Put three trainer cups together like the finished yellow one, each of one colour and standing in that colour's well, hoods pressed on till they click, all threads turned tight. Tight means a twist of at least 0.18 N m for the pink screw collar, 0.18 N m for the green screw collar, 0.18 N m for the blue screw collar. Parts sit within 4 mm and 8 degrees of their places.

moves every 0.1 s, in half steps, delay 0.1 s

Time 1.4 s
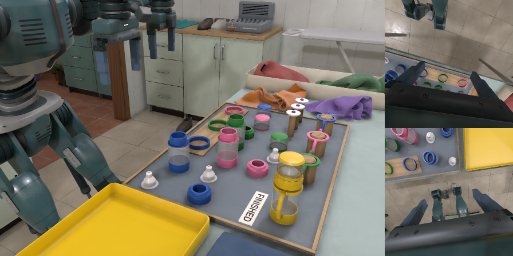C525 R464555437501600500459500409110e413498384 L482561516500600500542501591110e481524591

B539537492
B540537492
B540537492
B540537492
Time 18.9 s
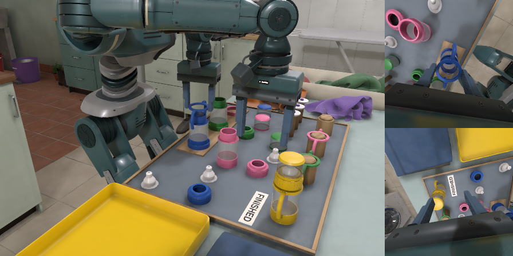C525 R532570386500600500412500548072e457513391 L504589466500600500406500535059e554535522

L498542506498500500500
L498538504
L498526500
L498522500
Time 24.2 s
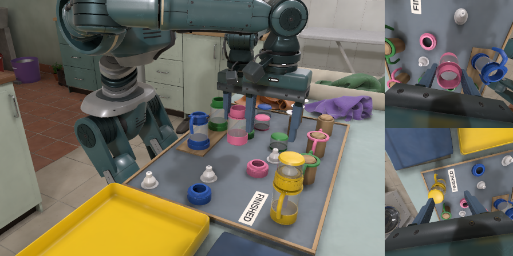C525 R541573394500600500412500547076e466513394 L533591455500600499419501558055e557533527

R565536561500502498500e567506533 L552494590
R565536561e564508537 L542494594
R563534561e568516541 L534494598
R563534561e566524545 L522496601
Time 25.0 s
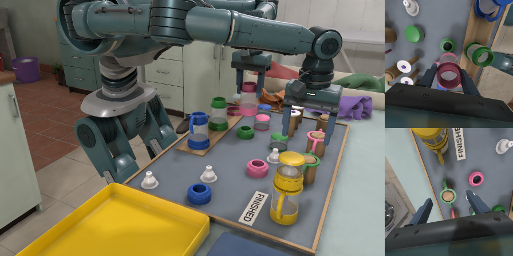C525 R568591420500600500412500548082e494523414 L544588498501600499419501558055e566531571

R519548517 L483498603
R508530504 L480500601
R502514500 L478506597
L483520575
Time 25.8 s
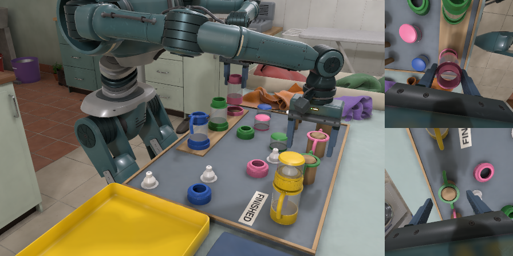C525 R570598423500600500412500548082e496528417 L538593527500600500419500558055e557533600

hold
L502500500
hold
R500502500 L500504500
R502514502 L500518500
R502526504500500502500 L502532498
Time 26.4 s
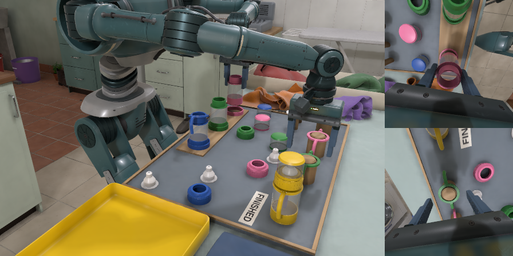C525 R570598423500600500412500548082e496528417 L538593527500600500419500558055e557533600

R502534504 L502532500
R502532500 L500522500
R500522500 L498516500
R500512500500500500472 L500516500
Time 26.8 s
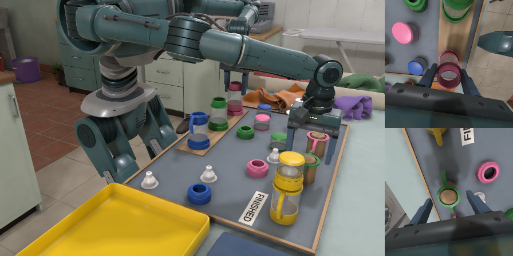C525 R571604423499600500412499548082e498532420 L538599527500600500419500558055e557536600

R500506500 L500514500
L500510500
hold
L500500500500500500517
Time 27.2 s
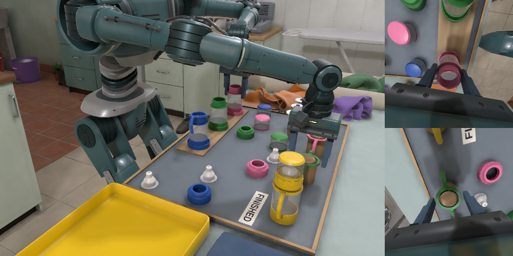C525 R571606423499600500412499548060e498533420 L538603527500600500419500558055e557537600

hold
hold
hold
R500496500
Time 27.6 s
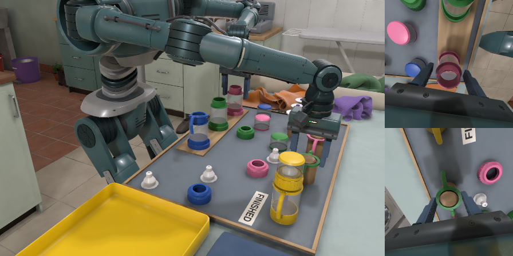C525 R571606423499600500412499548059e498533420 L538603527500600500419500558072e557537600

R500482500
R496464506 L500498500
R483448527500498500500 L500482500
R468444551500496500500 L502462498
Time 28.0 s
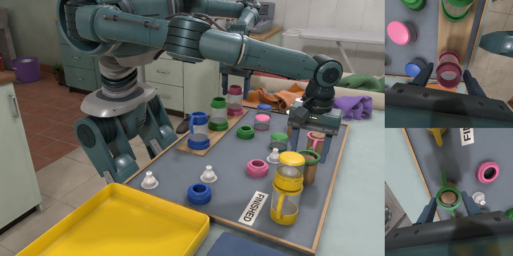C525 R570602424499600500412499548059e497530419 L538602527500600500419500558072e557537600

R455454570500496500500 L512442495
R446466582500496500500 L528434491500500500460e504462500
R444474586502496500500e487462487 L561456481
R444476588502496502500e488464493 L589484470502500502500
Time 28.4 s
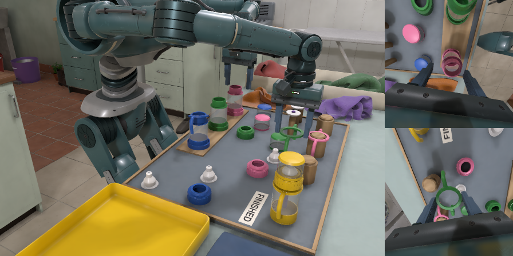C525 R559591440501600499411501545059e491519412 L543590526500600499419501558064e558530599

R444476588502496502500 L600500464
R444476588500496502500 L602504464
R444476588500496500500 L602504464
R444476588502494500500 L602504464
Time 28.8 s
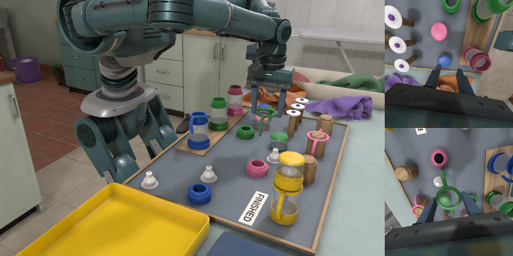C525 R547586459500600499409500543059e491513412 L565589518499600500419499558032e561530592

R446476586 L602504464
R446476588500496502500 L600506464
R446478588500496502500 L581512472
R444480586500496500500e520472539 L559518481
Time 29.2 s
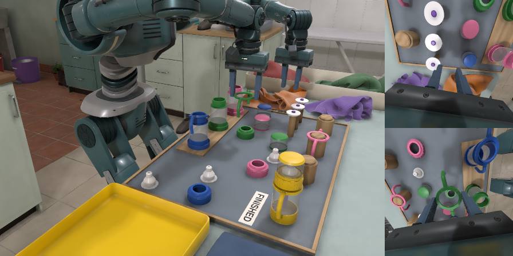C525 R534581478500600499408500539059e494508418 L586590510499600500419499558032e565531581

R444496586500496500500 L532516489
R448516580502496500500 L510510496
R463538556502496500500 L502504500
R483548527
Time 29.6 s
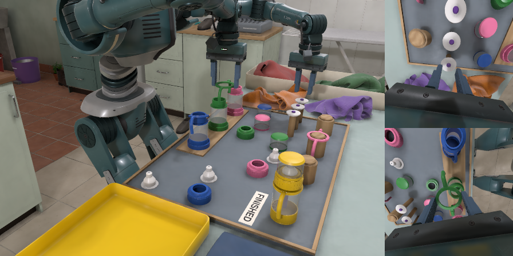C525 R523582495500600500407500536059e500507427 L592593509499600500419499558032e565532579

R494536510500498502500
hold
R500502500
hold
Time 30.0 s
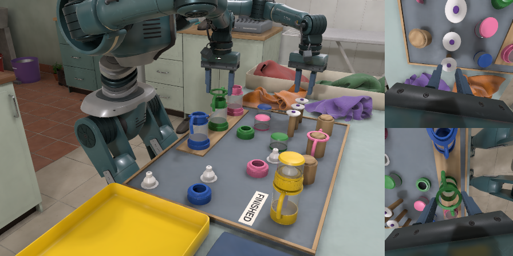C525 R521588497499600500406500535059e501510429 L592593509500600500419500558032e565532579

hold
R502520500
R502538500502500498500
R500536500
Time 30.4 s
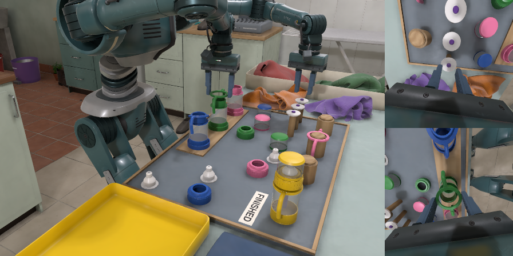C525 R522592497500600500406500535059e502512429 L592593509500600500419500558032e565532579

R500524500 L500504500
R500520500 L500520498
R500520500 L500538498
R500516500 L500532498
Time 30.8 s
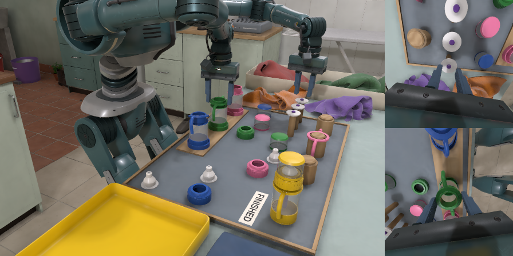C525 R521597497500600501406500535059e503515429 L592597508500600500419499558032e565534578

R500510500 L500516500
L500504500
R500502500
L500502500500500500475
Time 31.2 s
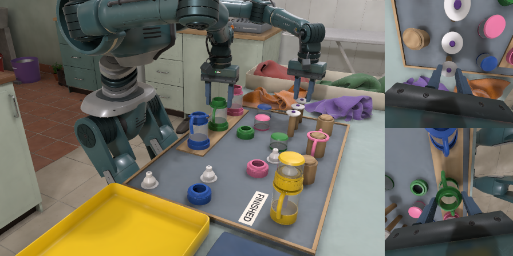C525 R521598497500600501406500535059e503516430 L592599508500600500419500558032e565535578

hold
hold
hold
hold
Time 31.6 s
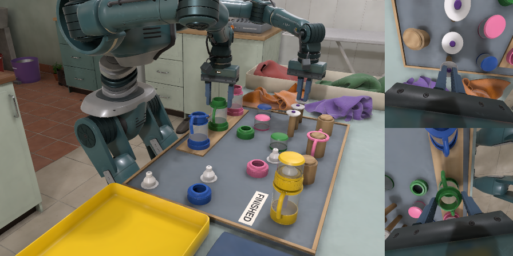C525 R522598497500600501406500535059e503516430 L592599508500600500419500558011e565535578

hold
R500502500498500500516
L500502500500500500504
hold
hold
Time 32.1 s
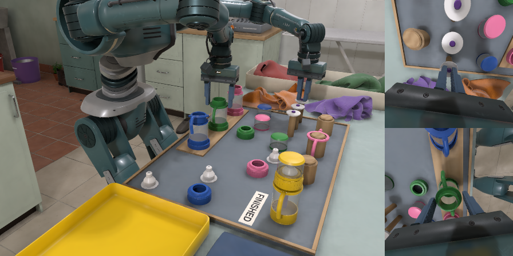C525 R522599497500600500406500535073e503516430 L592599508500600500419500558011e565535578

R500496500 L500498500
R500482500 L500482500
R500466496 L500460500
R495456474 L500432500
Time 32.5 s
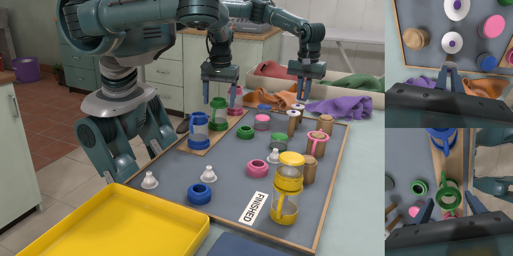C525 R522596497500600500406500535075e502513429 L592596508500600500419500558011e565533579

R490456446502500500460 L496412498
R486470419502500500460 L474414495
R482488403500500500460e437486421 L448430492
R481498395e431488427 L421456487
